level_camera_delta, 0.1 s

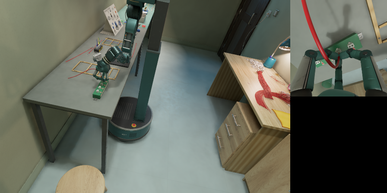R -196 746 1055, -10 99 2, 92 9 38, 1, tips 0 -9 135, 9 5 136, -6 4 136. Base. Camera 1620, 10 62 78, 99 -16 0

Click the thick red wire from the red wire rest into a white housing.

R501505499501500507512t500517485i476486475m523487475 B500500500
